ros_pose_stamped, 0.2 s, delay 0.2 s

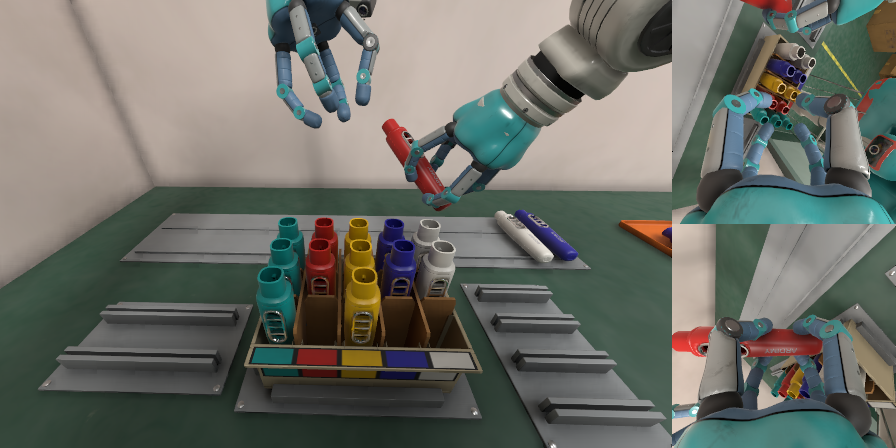R 473 -130 167, 42 38 -82, -91 24 -35, 37, tips 0 -26 122, 22 0 122, 0 25 122, -26 0 122. L 447 0 268, -40 -34 -85, -10 -91 41, 40, tips 0 26 123, 26 0 123, 0 -27 123, -27 0 123. Base. Head 0 34. Camera 165 0 305, 83 0 -56, 0 -100 0
right_pose: {position: {x: 0.4727, y: -0.1299, z: 0.1668}, orientation: {x: -0.618, y: 0.728, z: 0.012, w: 0.297}}
right_gripper: {position: 0.0370}
right_thumb: {thumb_x: 0.0000, thumb_y: -0.0256, thumb_z: 0.1220}
right_index: {index_x: 0.0223, index_y: 0.0000, index_z: 0.1219}
right_middle: {middle_x: 0.0000, middle_y: 0.0248, middle_z: 0.1217}
right_ring: {ring_x: -0.0265, ring_y: 0.0000, ring_z: 0.1222}
left_pose: {position: {x: 0.4468, y: -0.0004, z: 0.2681}, orientation: {x: 0.958, y: -0.092, z: -0.187, w: 0.196}}
left_gripper: {position: 0.0397}
left_thumb: {thumb_x: 0.0000, thumb_y: 0.0262, thumb_z: 0.1231}
left_index: {index_x: 0.0264, index_y: 0.0000, index_z: 0.1233}
left_middle: {middle_x: 0.0000, middle_y: -0.0269, middle_z: 0.1233}
left_ring: {ring_x: -0.0268, ring_y: 0.0000, ring_z: 0.1227}
base: {forward: 0.0000, left: 0.0000, turn_left: 0.000}
head: {pan: 0.001, tilt: 0.590}

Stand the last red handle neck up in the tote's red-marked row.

right_pose: {position: {x: 0.4547, y: -0.0746, z: 0.2028}, orientation: {x: -0.670, y: 0.638, z: 0.015, w: 0.379}}
right_gripper: {position: 0.0220}
right_thumb: {thumb_x: 0.0000, thumb_y: -0.0113, thumb_z: 0.1158}
right_index: {index_x: 0.0013, index_y: 0.0010, index_z: 0.1119}
right_middle: {middle_x: 0.0010, middle_y: 0.0038, middle_z: 0.1127}
right_ring: {ring_x: -0.0035, ring_y: 0.0010, ring_z: 0.1123}
left_pose: {position: {x: 0.5045, y: 0.0079, z: 0.3015}, orientation: {x: 0.928, y: 0.039, z: -0.248, w: 0.276}}
left_gripper: {position: 0.0400}
left_thumb: {thumb_x: 0.0000, thumb_y: 0.0261, thumb_z: 0.1231}
left_index: {index_x: 0.0260, index_y: 0.0000, index_z: 0.1227}
left_middle: {middle_x: 0.0000, middle_y: -0.0272, middle_z: 0.1232}
left_ring: {ring_x: -0.0271, ring_y: 0.0000, ring_z: 0.1226}
base: {forward: 0.0001, left: 0.0000, turn_left: 0.000}
